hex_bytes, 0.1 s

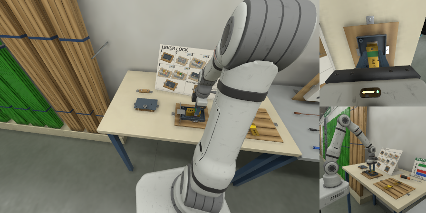R 212 565 477, 0 100 0, -13 0 -99, 33. Base. Camera 1506, 0 75 66, 100 0 0

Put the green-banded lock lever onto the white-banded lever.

7FB80680E80180D804FED800800800
